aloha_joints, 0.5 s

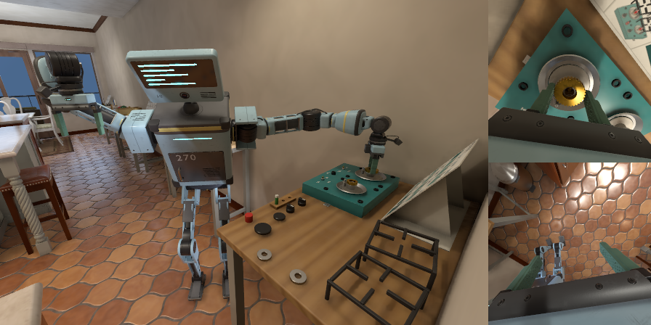R joints 7 123 57 107 -49 106 -134, 374 -324 1196, 0 0 -100, 0 -100 0, 110. L joints 92 103 -67 55 97 -91 -160, 223 823 944, 0 -1 -100, 91 -41 0, 55. Torso joints 383. Base. Camera 1129 181 1343, -94 5 -35, 6 100 -2
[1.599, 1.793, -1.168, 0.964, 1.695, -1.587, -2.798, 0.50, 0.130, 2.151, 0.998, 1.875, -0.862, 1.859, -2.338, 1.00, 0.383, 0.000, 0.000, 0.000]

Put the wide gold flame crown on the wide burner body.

[1.599, 1.795, -1.170, 0.968, 1.697, -1.586, -2.796, 0.62, 0.129, 2.151, 0.998, 1.875, -0.862, 1.859, -2.338, 1.00, 0.383, 0.000, 0.000, 0.000]
